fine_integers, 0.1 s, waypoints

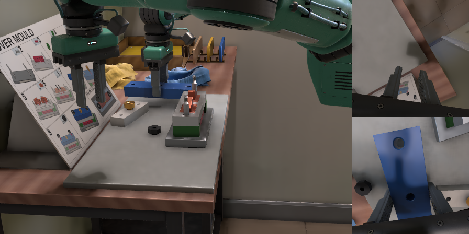R 559 37 911, 0 0 -100, -16 99 0, 58. L 480 468 1024, 0 0 -100, 44 90 0, 30. Base. Camera -40 1187 1298, 41 -85 -34, -91 -42 -3
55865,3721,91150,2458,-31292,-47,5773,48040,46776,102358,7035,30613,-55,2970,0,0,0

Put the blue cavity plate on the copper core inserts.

55882,3763,94455,2450,-31325,-91,4762,48001,46834,102372,7033,30607,-54,2970,2,9,-2
